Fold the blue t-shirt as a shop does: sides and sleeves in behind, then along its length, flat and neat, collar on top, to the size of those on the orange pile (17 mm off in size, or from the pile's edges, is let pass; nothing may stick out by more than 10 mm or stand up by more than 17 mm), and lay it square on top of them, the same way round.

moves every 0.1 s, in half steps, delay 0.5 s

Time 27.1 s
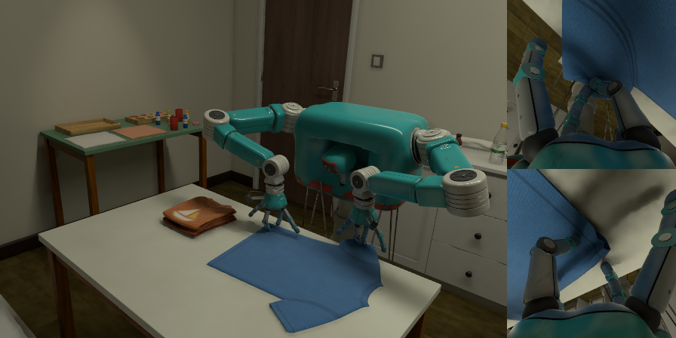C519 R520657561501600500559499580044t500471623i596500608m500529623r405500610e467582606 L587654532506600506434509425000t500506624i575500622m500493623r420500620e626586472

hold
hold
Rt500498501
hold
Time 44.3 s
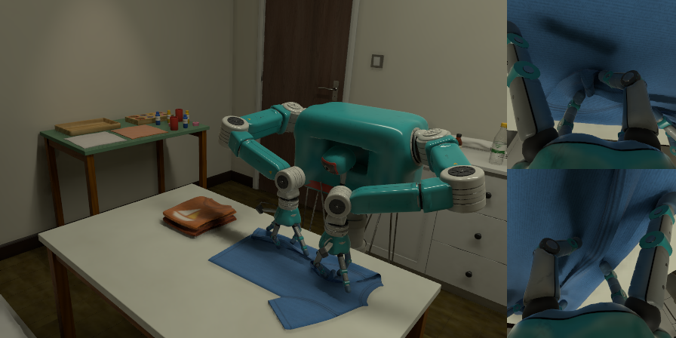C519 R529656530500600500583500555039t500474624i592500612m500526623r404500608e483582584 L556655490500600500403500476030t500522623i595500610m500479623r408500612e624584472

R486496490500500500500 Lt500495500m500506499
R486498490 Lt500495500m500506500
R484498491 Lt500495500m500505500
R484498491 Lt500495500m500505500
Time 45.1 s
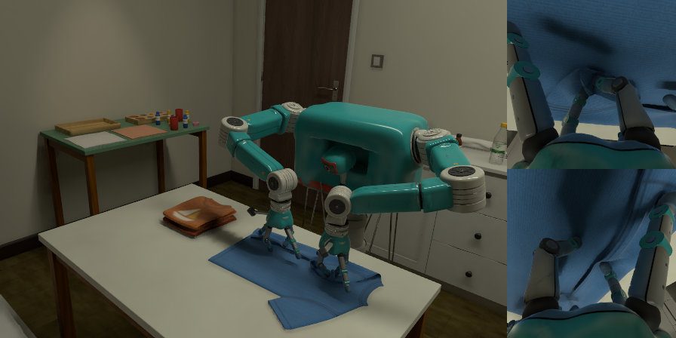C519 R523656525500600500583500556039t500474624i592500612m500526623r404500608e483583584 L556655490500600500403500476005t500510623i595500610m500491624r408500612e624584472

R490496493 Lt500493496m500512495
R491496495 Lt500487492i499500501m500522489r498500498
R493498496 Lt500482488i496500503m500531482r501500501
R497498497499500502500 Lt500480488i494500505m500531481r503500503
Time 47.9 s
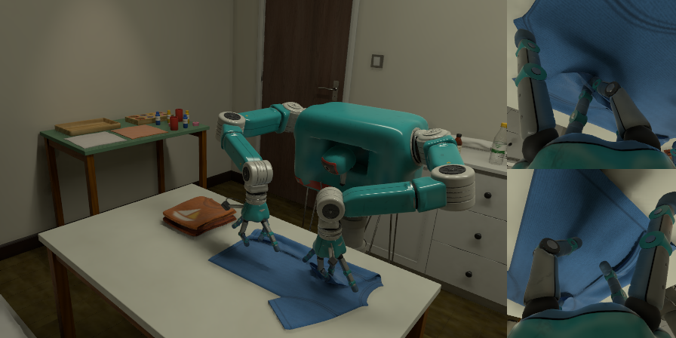C519 R504647519500600500574500567039t500474624i592500612m500526623r404500608e481579587 L552652482508599508425512435000t500507626i586500617m500495628r415500618e619584474

R491488504500496500500 L499504496501488498500
R493490504500496500500 L499504498501490498500
R495492503
hold
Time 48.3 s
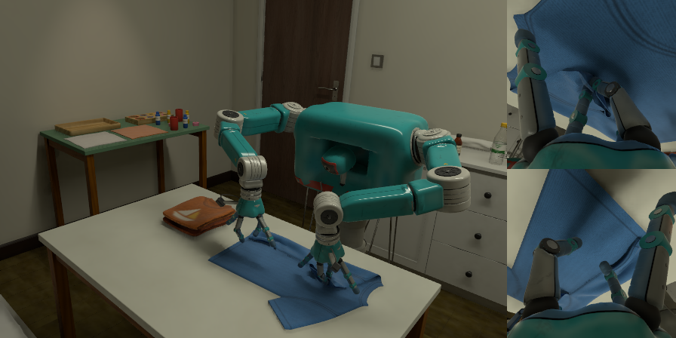C519 R500644519500600500571500570039t500474624i592500612m500526623r404500608e479578588 L551654480510599511435515426000t500507625i586500617m500495628r415500618e617585474

hold
hold
R514498502t500506500m500495500
R528498504
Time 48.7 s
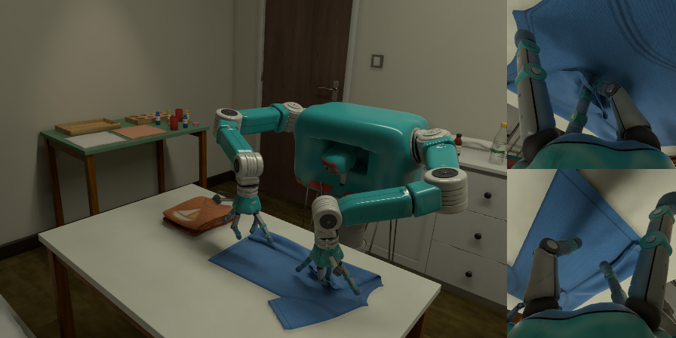C519 R498642520500600500569500573039t500474624i592500612m500526623r404500608e478577589 L550655479511598513442517421000t500506625i586500617m500495628r415500618e616586475

R536498504t500506500m500495500
R541498503500498500500t500504500m500495500
R545498502t500503499m500497499
R548498501500498500500t500508497i503500498m500490496r502500502e514494485
R552498500t500503499i504500496m500497499r500500501
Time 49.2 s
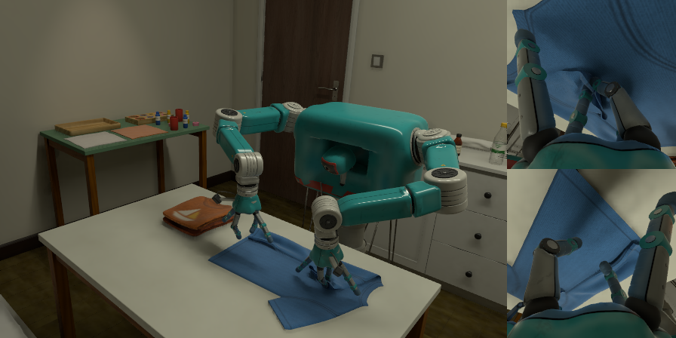C519 R499642520500600500569500573037t500475624i592500612m500526623r404500608e478577589 L550655479511599513442517421000t500506625i586500617m500495628r415500618e615586475

R554500499500498500500t500506498i502500498m500492497r503500502
R555502497t500497501i503500498m500502502r499500500
R555502495500498500500
R558502493r498500498
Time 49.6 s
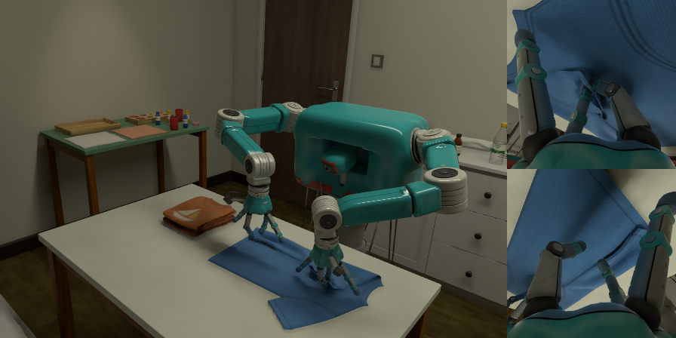C519 R506642520500600500568500573026t500481624i592500612m500521623r404500608e480577587 L550655479511599513442517421000t500506625i586500617m500495628r415500618e615586475

R558502491500498500500t500498501r497500497
R557502489500496500500i501500499
R555504488r498500498e539500471
R554506484500498500500
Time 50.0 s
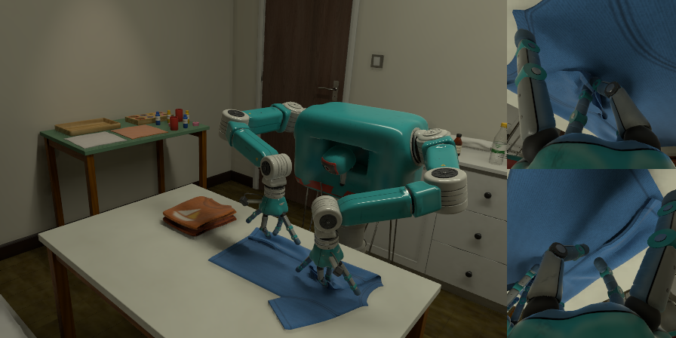C519 R518643520500600500567500574014t500487622i595500610m500514621r406500610e484576583 L550655479511599513442517421000t500506625i586500617m500495628r415500618e615586475

R553506480500498500500
R554510478498496499500
R552512479r498500498
R547516482499498502500
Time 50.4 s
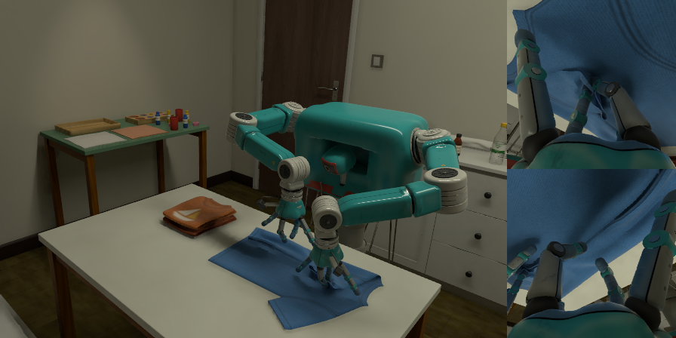C519 R531644518500600500565500576021t500482623i595500610m500517623r406500611e491578577 L550655479511599513442517421000t500506625i586500617m500495628r415500618e615586475

R540518484499498502500
R528520489r498500498
R519520493498498499500
R512522495r498500498
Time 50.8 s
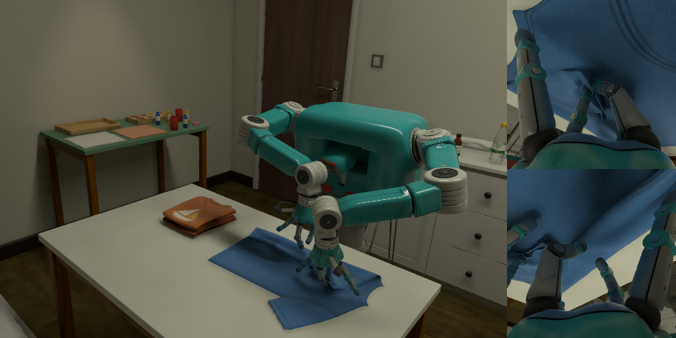C519 R543646513500600500564500577021t500482623i595500610m500517623r407500612e501579571 L550655479511599513442517421000t500506625i586500617m500495628r415500618e615586475

R509522498r498500498
R504514499
Rr497500497
hold
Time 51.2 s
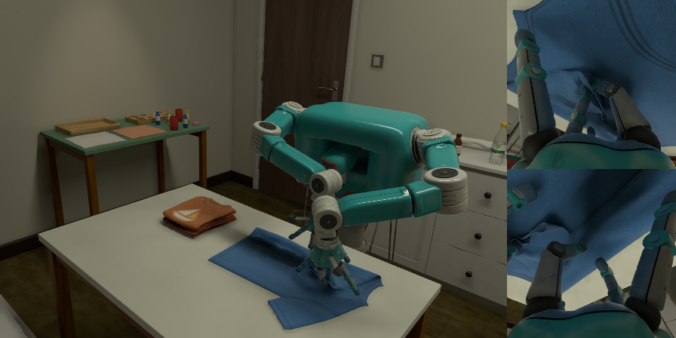C519 R552651510500600501563500578021t500482623i595500610m500517623r408500612e510583568 L550655479511599513442517421000t500506625i586500617m500495628r415500618e615586475

hold
hold
hold
R501498502
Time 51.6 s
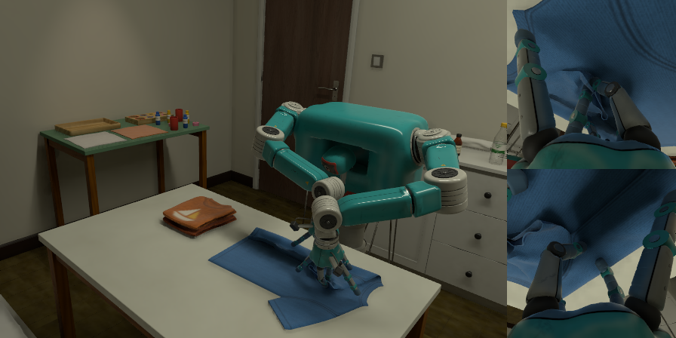C519 R554656509500600500562500578021t500482623i595500610m500517623r410500614e512586567 L550655479511599513442517421000t500506625i586500617m500495628r415500618e615586475

R501500502
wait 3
R502500501
hold
hold
R499498502
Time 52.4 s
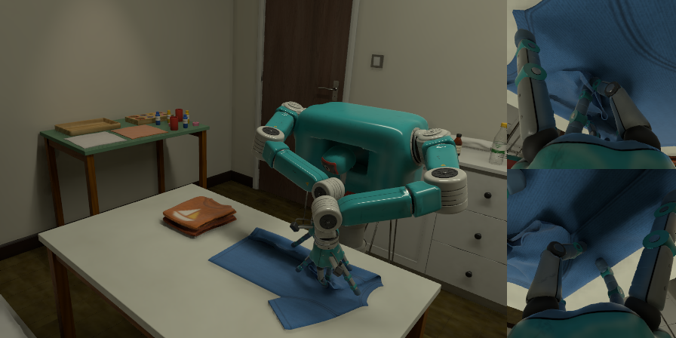C519 R554656509500600500562500578021t500482623i595500610m500517623r410500614e512586567 L550655479511599513442517421000t500506625i586500617m500495628r415500618e615586475

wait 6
R502500501
hold
hold
R499498502m500501500
R499500502
hold
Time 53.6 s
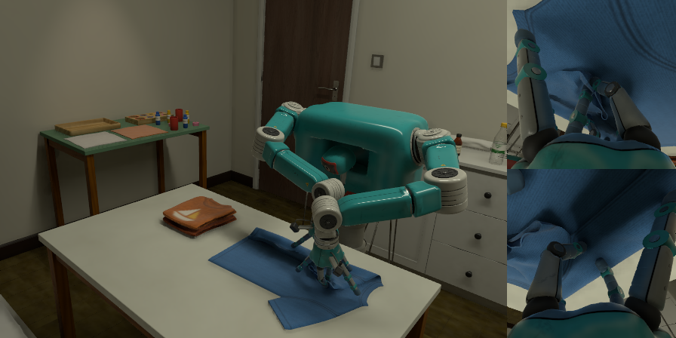C519 R554657509500600500562500578021t500482623i595500610m500517623r410500614e512587567 L550655479511599513442517421000t500506625i586500617m500495628r415500618e615586475

hold
Rm500501501
R502500501
hold
hold
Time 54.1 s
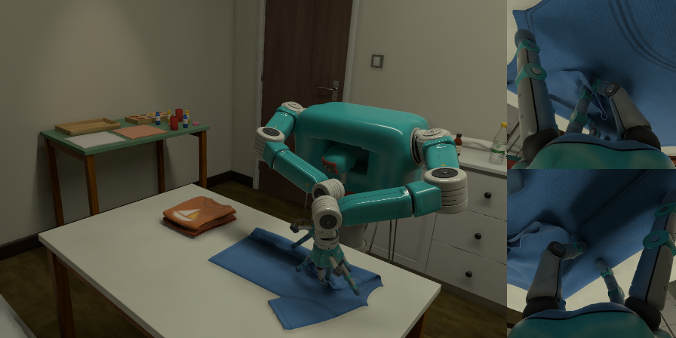C519 R554657509500600500562500578021t500482623i595500610m500517623r410500614e512587567 L550655479511599513442517421000t500506625i586500617m500495628r415500618e615586475

R501500504 L501498502502500499500
R502500507m500502501 L503498503504502499500
R504500507 L503498505505502497500
R504500507 L503496505505502497500
R506500510 L502498507505502497500
R505500512m500503501 L504498507507502496500
R505500512 L504498509507504496500
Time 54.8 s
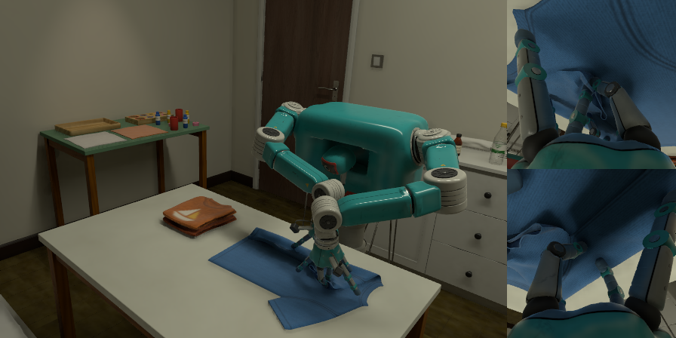C519 R554657509500600500562500578021t500482623i595500610m500517623r410500614e512587567 L550655480512598514441518421000t500506625i586500617m500495628r415500618e615586475

R507500512 L504498507507504496500
R507500512m500504501 L506498508507502496500
R505500512502500499500 L504498507507502496500
R504500509m500504502 L502498507505504495500
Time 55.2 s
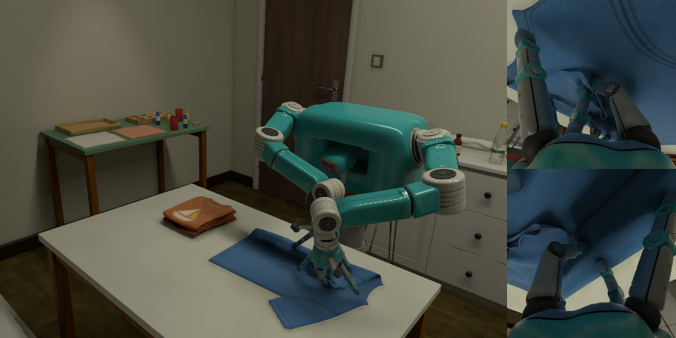C519 R554657510500600500562501578021t500482623i595500610m500517623r410500614e511587567 L551655481514597518441523423000t500506625i586500617m500495628r415500618e615587475

R504500509 L502498507505504497500
R506500510 L505498505505502497500
R506500510 L505498504
L501498502502500499500
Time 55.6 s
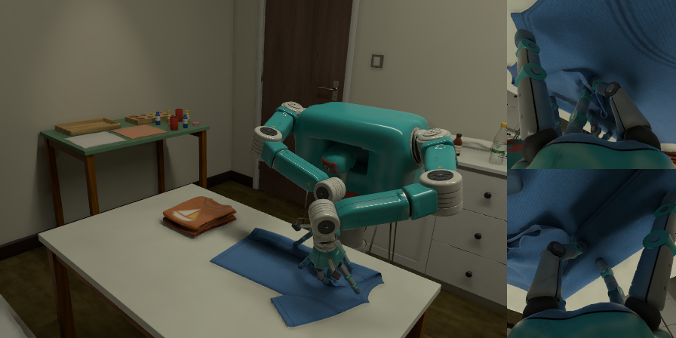C519 R555657512500600500562500578021t500482623i595500610m500517623r410500614e510587568 L552655482518596523440529426000t500506625i586500617m500494628r415500618e613588476

hold
hold
hold
L499498502497504503500t500481488m500530482
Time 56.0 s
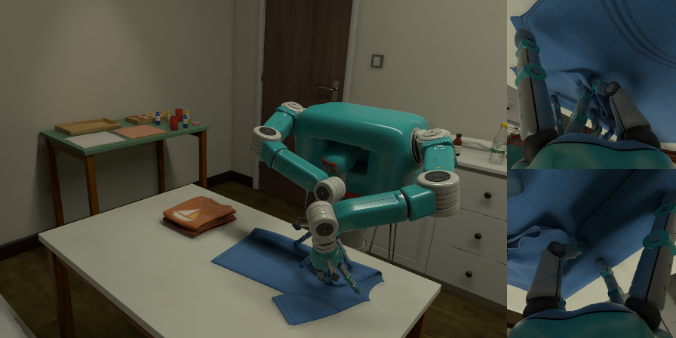C519 R556657514500600500562500578022t500482623i595500610m500517623r410500614e510587568 L552655483521594527439534428000t500506625i586500617m500494628r415500618e612589476

Rm500504501 L500498500492508506500t500488492i502500498m500521488r497500498
L499498498492506508500t500501496i507500494m500502496r496500497
L496500499492502506500t500510498m500488498r491500493
L496500499492500506500t500512498i509500493m500486495
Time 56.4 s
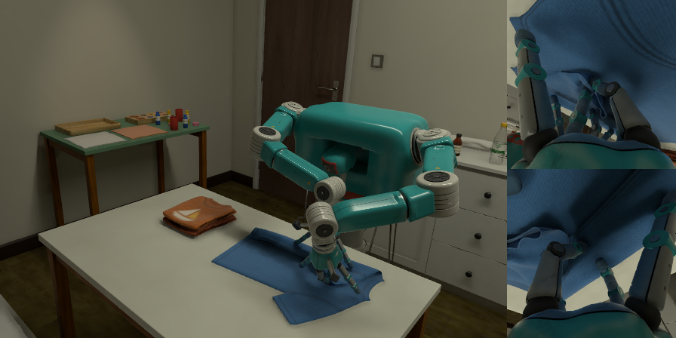C519 R556657514500600500562500578022t500482623i595500610m500517623r410500614e509587568 L552655484521594528439535429000t500506625i586500617m500494628r415500618e612589476

L495498496492500506500t500512500m500484495r493500494
L495498495492500506500t500505500i504500497m500492498r494500495
L493500496494500507500t500501500m500497500r497500497
L491500493494500507500t500499500i501500499r497500497
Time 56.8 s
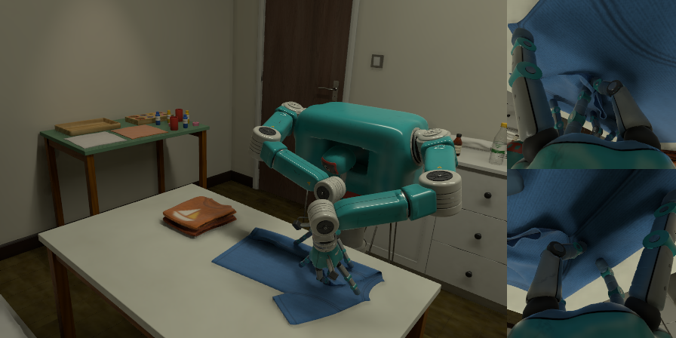C519 R556657514500600500562500578022t500482623i595500610m500518623r410500614e509587568 L552656483518596522435529430000t500507624i588500615m500494627r413500616e613588476

L491500493493500504500m500501501r498500498
L491498493495500503500
L490496493t500499500
Rm500503502 L488496490t500497499i499500501m500505498
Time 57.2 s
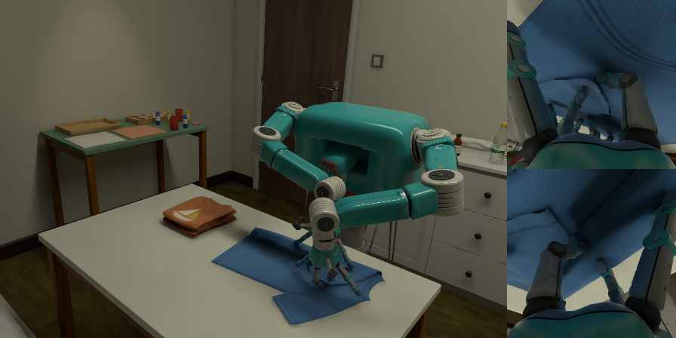C519 R556657514500600500562500578022t500482623i595500610m500518623r410500614e509587568 L550656482514598517434522428025t500519623i596500609m500481622r407500611e614588475

L486498490t500492497i495500504m500511495r504500503
L486498490t500500501i500500501m500500501r499500500
L488496490i501500499m500497501
L488496492t500504502
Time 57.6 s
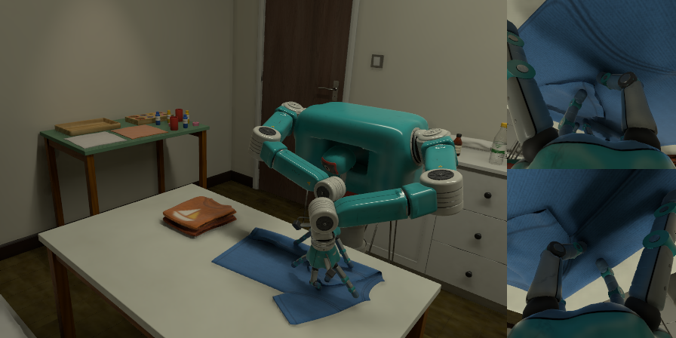C519 R556657514500600500562500578022t500482623i595500610m500518623r410500614e509587568 L548657480511599513433517427023t500518623i596500608m500482623r404500609e614588476

L486496492m500497501
L486498490t500501500
L488498490
L490494491
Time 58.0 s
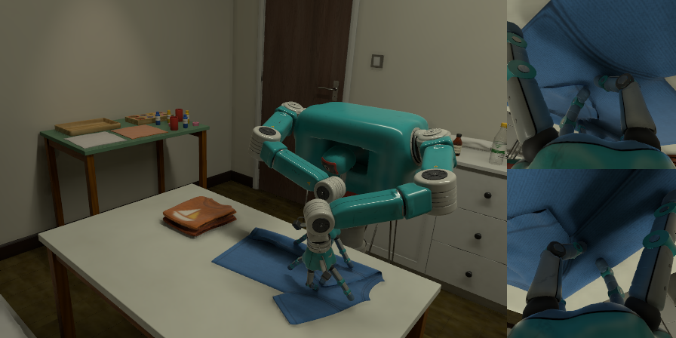C519 R556657514500600500562500578022t500482623i595500610m500518623r410500614e509587568 L545657478511599513433517427012t500513621i594500611m500488621r406500610e611588477

L493488490498500501500
L492482492495500505500
Rm500504501 L492476492492500506500
L494470492492500506500
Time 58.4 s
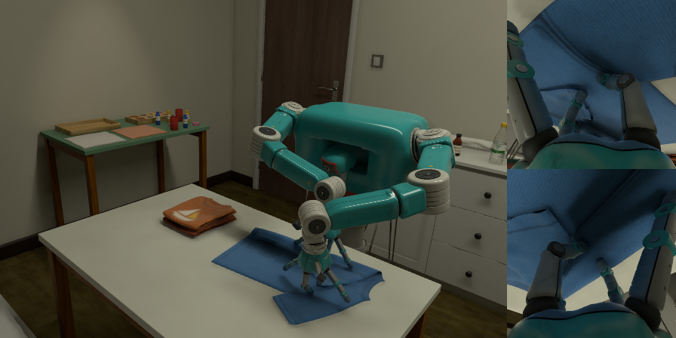C519 R556657514500600500562499578022t500482623i595500610m500518623r410500614e509587568 L542657476511599513433517427022t500517623i596500609m500482623r404500609e607588478

L494468492490500507500
L494468492490500507500
Rm500503501 L495468495492500508500
L497470495492500508500
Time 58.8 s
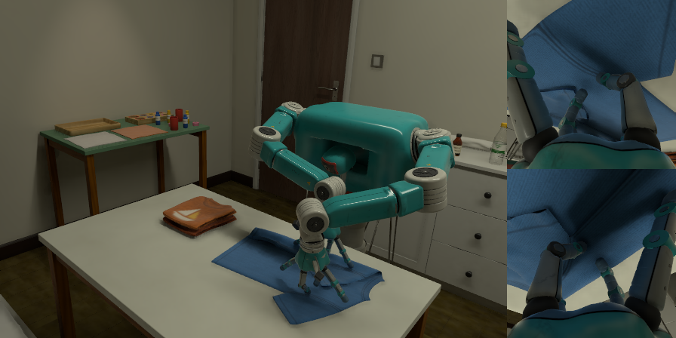C519 R556657514500600500562499578022t500482623i595500610m500518623r410500614e509587568 L540654473509599511433514427022t500518623i596500609m500482623r404500609e606588479

L499476496492500506500
hold
L500494500
hold
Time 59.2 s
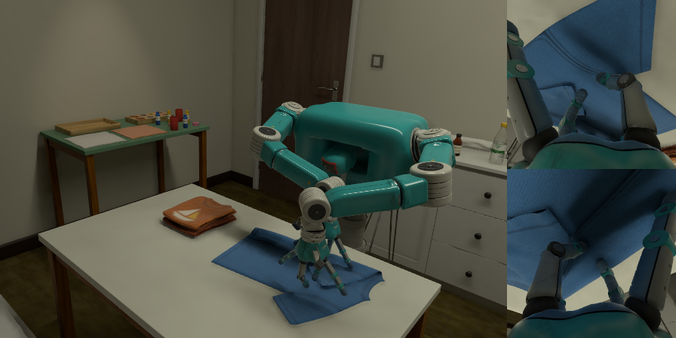C519 R556657514500600500562500578022t500482623i595500610m500518623r410500614e509587568 L538648471503600504432505427022t500518623i596500609m500482623r404500609e607584478

hold
R501486502t500492499m500511501 L500496500500498500500t500507500m500493500
R499472502500502500500t500491499m500512501 L499496498
R496464501m500509500 L499496496500496500500
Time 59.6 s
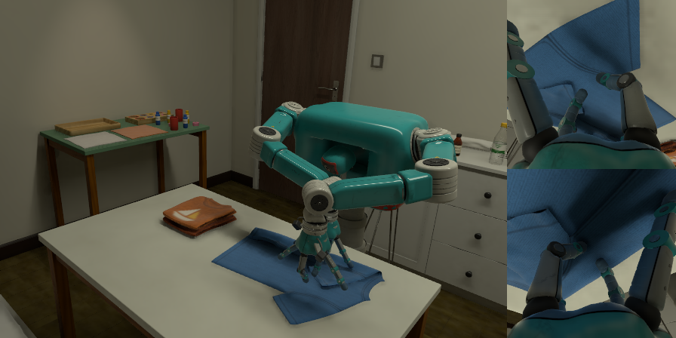C519 R556657514500600500562500578022t500482623i595500610m500518623r410500614e509587568 L537644470500600499432499426022t500518623i596500609m500482623r404500609e609581477

R493464502498502501500t500498500m500501499 L499496496500496500500
R487468501498506501500t500501501m500497499 L499496496500496500500
R481474503500510500500 L500496494500496500500
R472478505500514500500 L498496493500494500500
R463478506500514500500 L498496493500494500500
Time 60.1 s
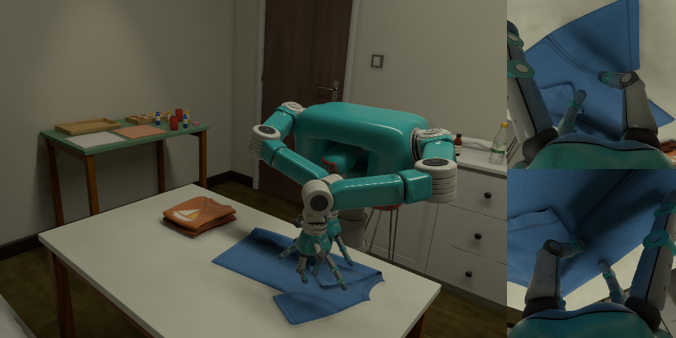C519 R556655514500600501563499578034t500477623i595500610m500525624r410500614e509585568 L537644470500600499433500426031t500522623i596500609m500478623r404500609e609581477

R452478507500514500500 L498496493500494500500
R442482509500514500500e461482520 L498496493500494500500
R435484511501516498500 L498496493500494500500
R431484510500516500500 L498498491500494500500
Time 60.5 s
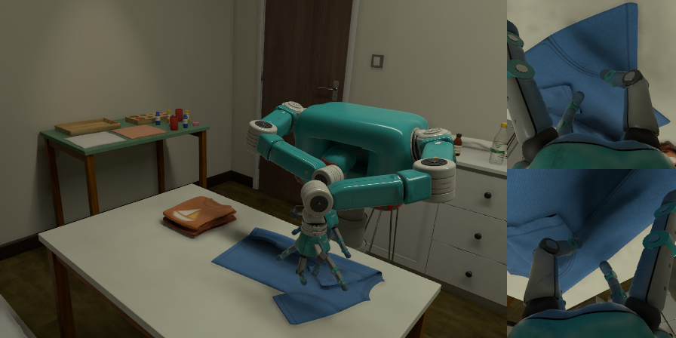C519 R553648515500600500566500575037t500475623i595500610m500526623r410500614e506581569 L537644468500600500435500424036t500525623i596500609m500475623r404500609e609581477

R429488509502516501500 L498498491500494500500
R429490509500516500500 L498498491500494500500
R433494508500518500500 L498496491500494500500
R438496506500518500500 L498496491500492500500
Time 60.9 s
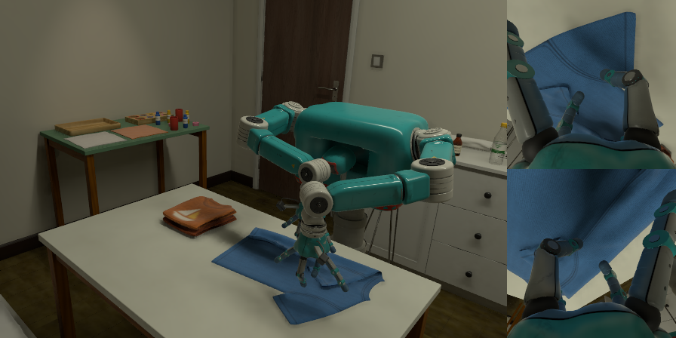C519 R542644516500600500574501567036t500475623i595500610m500525623r410500614e498578573 L536644466500600500439500421036t500525623i596500609m500475623r404500609e607581478

R439498504500518500500 L498496491500492500500
R439498504500520500500 L498498493500492500500
R441500504500520500500 L498498493500492500500
R445500503499518502500 L498498491500492500500
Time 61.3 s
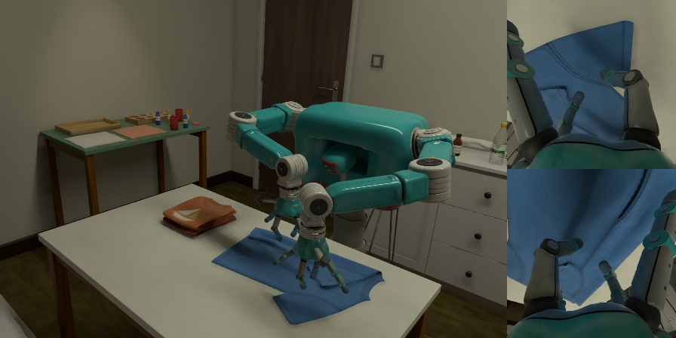C519 R526642517500600500582500557036t500475623i595500610m500525623r410500614e489577579 L535644464500600500443500418036t500525623i596500609m500475623r404500609e606581478

R446500501499518502500 L498498491500492500500
R448502502500516500500e489500511 L498500493500494500500
R449504503500516500500e492496508 L497500495498494499500
R456502500500514500500e494500507 L499498496498494501500
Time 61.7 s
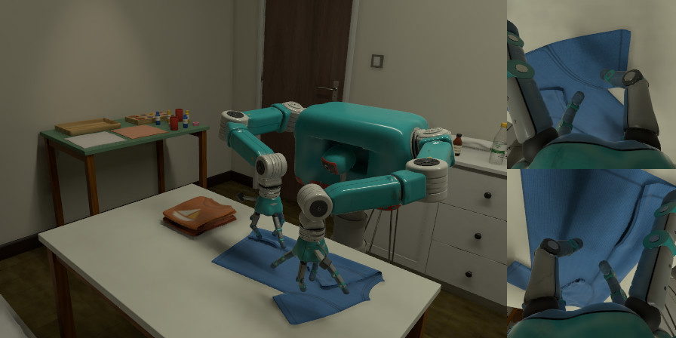C519 R512642518500600500589500545036t500475623i595500610m500525623r410500614e483577585 L535644462500600500448501415036t500525623i596500609m500475623r404500609e605581479

R460502501500512500500e495506505 L500498494499494502500
R462506502499512502500e495508503 L500500494500496500500
R465504499499512502500e497508503 L499498498500496500500
R473504501500508500500 L501496498500496500500
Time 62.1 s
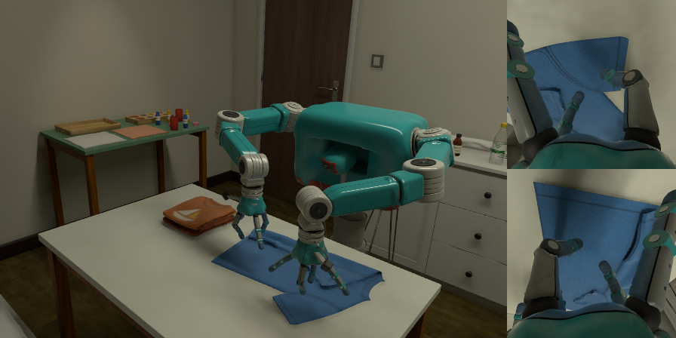C519 R500643518500600500595500532036t500475623i595500610m500525623r410500614e479578588 L534644460501600501453501412036t500525623i596500609m500475623r404500609e603582480

R487500501500504500500 L501496498
R496498501
hold
hold
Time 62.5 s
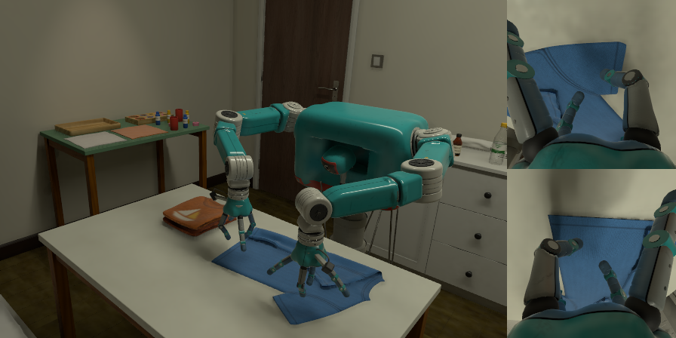C519 R492644518500600500597500524036t500475623i595500610m500525623r410500614e478578589 L534645459500600500457500410036t500525623i596500609m500475623r404500609e602582481

L501498502 B501500500
B509500500
B521500500
B528500500
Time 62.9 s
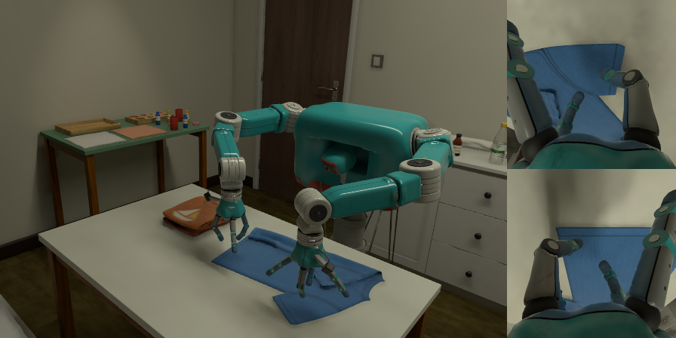C519 R486645518500600500598500518036t500475623i595500610m500525623r410500614e478580590 L533645458500600500458500409036t500525623i596500609m500475623r404500609e602583481

B524500500
B513500500
hold
hold
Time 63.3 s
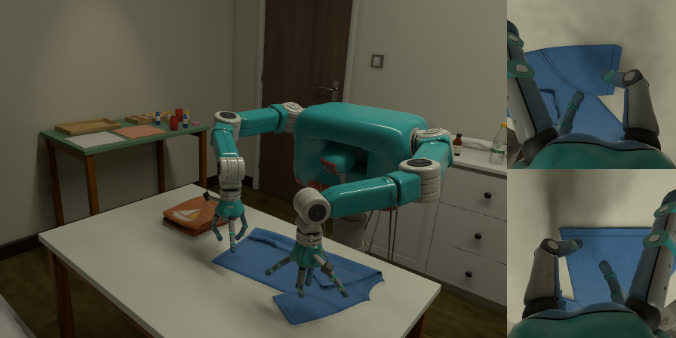C519 R485645516500600500598500518036t500475623i595500610m500525623r410500614e476580588 L531644456500600500458500409036t500525623i596500609m500475623r404500609e600583479

hold
hold
hold
hold
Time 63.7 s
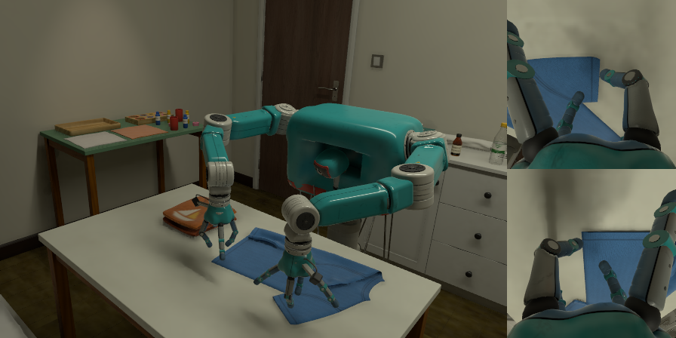C519 R479645510500600500598500518036t500475623i595500610m500525623r410500614e470580582 L526645450500600500458500409036t500525623i596500609m500475623r404500609e594583473

R502506501 L502506501
R504516499 L502518501
R506522500 L503524503
R506526502 L503528505
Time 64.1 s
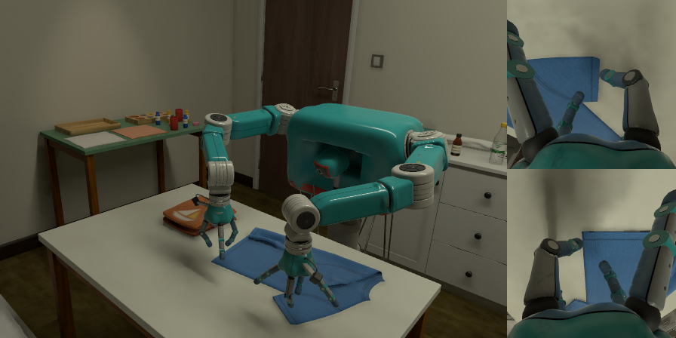C519 R479645509500600500598500518036t500475623i595500610m500525623r410500614e470580581 L526645450500600500458500409036t500525623i596500609m500475623r404500609e594583472

R506528502 L503530505
R506528500 L505530504
R506524500 L504526501
R504516499 L504520501
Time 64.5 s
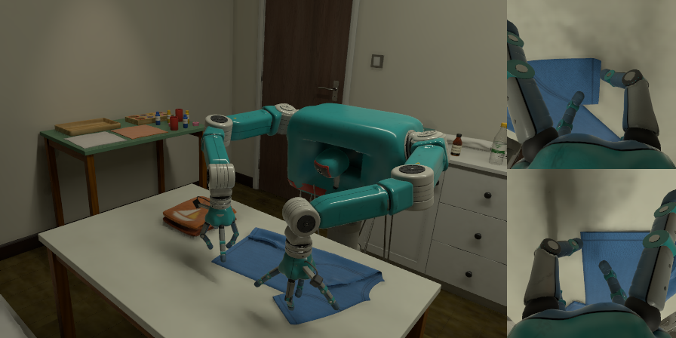C519 R480648509500600500598500518036t500475623i595500610m500525623r410500614e470581581 L526648450500600500458500409036t500525623i596500609m500475623r404500609e594584472

R502508501
L501500502
hold
hold
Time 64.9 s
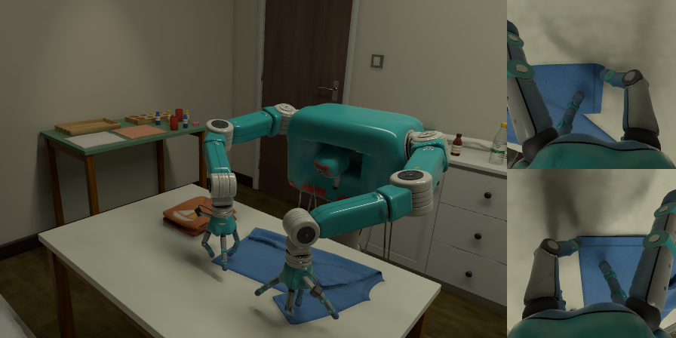C519 R481655509500600500598500518036t500475623i595500610m500525623r410500614e471585580 L526655450500600500458500409036t500525623i596500609m500475623r404500609e594587473

R502498501
R502500501 L502500501
R502502501 L502502501
R502504501 L501504502
R501504502 L499504502
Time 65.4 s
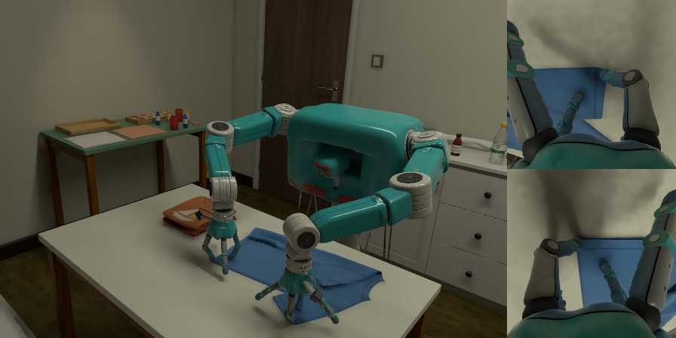C519 R481657509500600500598500518036t500475623i595500610m500525623r410500614e472586580 L527657450500600500458500409036t500525623i596500609m500475623r404500609e594589473

R501504502 L500504500
hold
R499504502m500501501 L502506501
hold
Lt500501500
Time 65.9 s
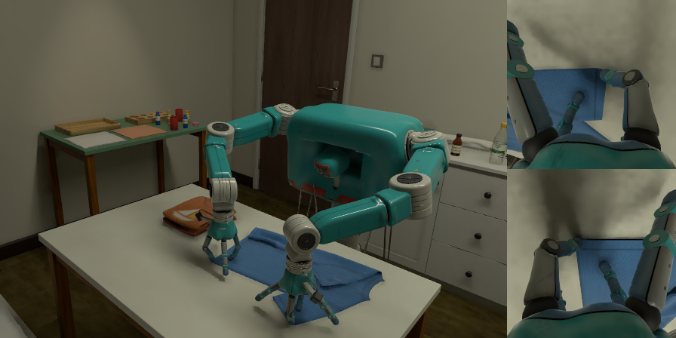C519 R481658509500600500598500518036t500475623i595500610m500525623r410500614e472587580 L527658450500600500458500409036t500525623i596500609m500475623r404500609e594590473

Rm500502502 L502504501
hold
R499506502
Lm500499501
hold
Rt500504500m500498501r493500494 Lt500497501m500503501
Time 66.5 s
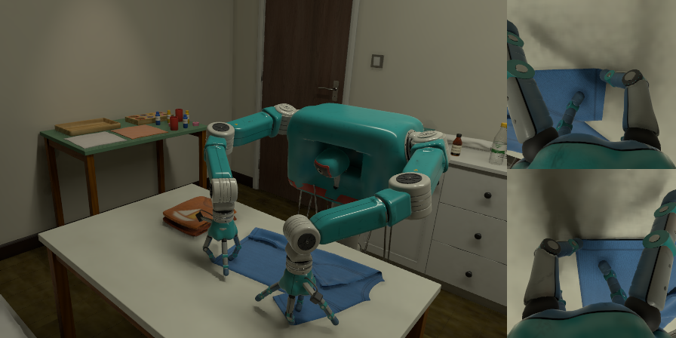C519 R481658509500600500598500518035t500475623i595500610m500524622r410500614e472587580 L527658450500600500458500409035t500524623i596500609m500475623r404500609e594590473

R499506502t500505500m500496501 L501504502t500496500m500504500
R499504502t500505500r494500495 L501506502t500495500m500504500
R502504501t500505500m500496500 L501506502t500494500m500505500
Rt500505500m500495500
R503504503t500505500 L503504503t500495500m500504500
R503504503t500505500m500496501 L505506505t500495500m500504500
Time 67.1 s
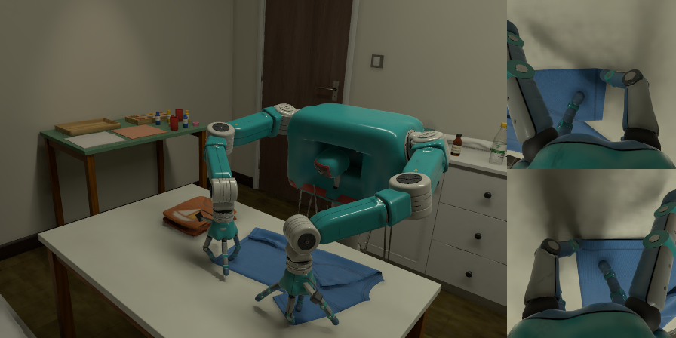C519 R481658509500600500598500518032t500477623i595500610m500523623r408500613e472587580 L527658451500600500458500409034t500524623i596500609m500476623r404500609e594590473

R503504503t500505500m500497501 L505506505t500495500m500504500
R504504501t500505500m500496501 L505504505t500496500
R504504501t500505500m500496500 Lt500496500m500503501
R503504503t500505500m500496500 L503506505500500500500t500496500m500503501
